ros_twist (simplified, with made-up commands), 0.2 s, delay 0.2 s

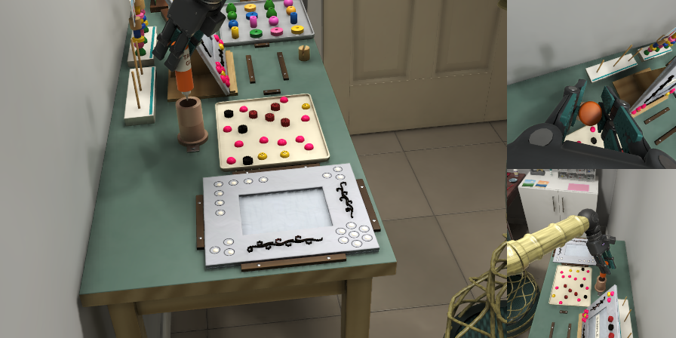R 796 -4 1004, 53 -21 -82, -36 -93 1, 28. Camera 409 1018 1510, 20 -79 -58, -98 -20 -6

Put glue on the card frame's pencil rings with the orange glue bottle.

twist: {linear: {x: 0.001, y: 0.000, z: -0.021}, angular: {x: 0.00, y: 0.00, z: 0.00}}
gripper: {position: 0.026}
